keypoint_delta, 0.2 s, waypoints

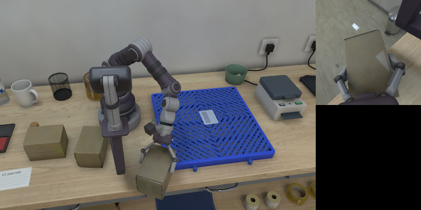R 1 648 469, -21 78 -59, -94 1 35, 81. Camera 757, 0 66 76, 100 -1 0

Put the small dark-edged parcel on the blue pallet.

R511489523510500505515499483
